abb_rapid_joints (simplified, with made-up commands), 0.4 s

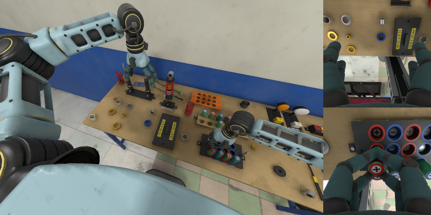R joints 75 55 -100 120 -109 75 -21, 379 -185 884, 0 0 -100, -2 -100 0, 0, tips 19 -6 130, 19 5 131, -19 5 131, -19 -6 131. L joints 105 55 -92 102 -80 98 -42, 470 238 1116, 0 0 -100, 0 -100 0, 112, tips 19 66 131, 19 -66 131, -19 -66 131, -19 66 131. Torso joints 757. Base. Camera 123 23 1446, 55 19 -81, 32 -95 0
T_ROB_R: MoveAbsJ [74.7,55.1,-100.1,119.7,-109.5,75.0,-21.1], v10, fine, tool0;
T_ROB_R: g_MoveTo 0.0;
T_ROB_R: Set_thumb [19.1,-5.8,130.4];
T_ROB_R: Set_index [18.6,5.2,130.8];
T_ROB_R: Set_middle [-18.6,4.7,131.2];
T_ROB_R: Set_ring [-18.6,-6.3,131.5];
T_ROB_L: MoveAbsJ [104.5,54.7,-91.6,102.2,-79.6,98.2,-41.8], v10, fine, tool0;
T_ROB_L: g_MoveTo 111.7;
T_ROB_L: Set_thumb [18.6,66.1,131.0];
T_ROB_L: Set_index [18.6,-66.1,131.0];
T_ROB_L: Set_middle [-18.6,-66.1,131.0];
T_ROB_L: Set_ring [-18.6,66.1,131.0];
Set_torso [756.5];
Set_base [0.0,0.0,0.0];

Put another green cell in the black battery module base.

T_ROB_R: MoveAbsJ [73.5,54.4,-100.8,118.4,-110.8,73.7,-21.1], v30, fine, tool0;
T_ROB_R: Set_thumb [18.9,3.3,126.2];
T_ROB_R: Set_index [18.6,-9.6,123.0];
T_ROB_R: Set_middle [-18.6,-12.1,121.9];
T_ROB_R: Set_ring [-18.6,10.9,122.7];
Set_base [0.0,0.2,0.0];
